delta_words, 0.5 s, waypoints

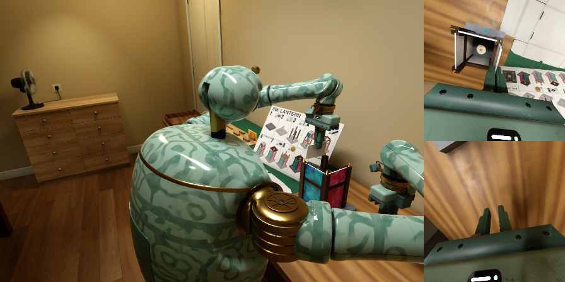R 470 540 617, 0 100 -1, 96 0 29, 18. L 361 408 884, -8 100 -3, -43 -1 90, 2. Base. Camera 660, -2 39 92, 100 6 0

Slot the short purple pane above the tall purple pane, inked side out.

R right 0 L right 2 down 10 close 2 B500500500
